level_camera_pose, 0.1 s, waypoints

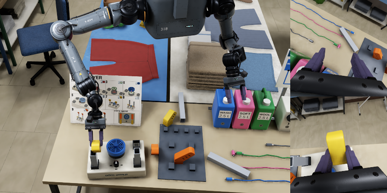R -231 1297 1020, 3 77 -64, -100 0 -5, 37. L 476 1227 1253, 18 79 -59, -96 0 -28, 70. Base. Camera 2383, 0 69 72, 100 0 0
R442824505503577436400500495037 L619807563518579441404500472070 B500500500

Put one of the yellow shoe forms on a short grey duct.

R437826502503574433400500495001
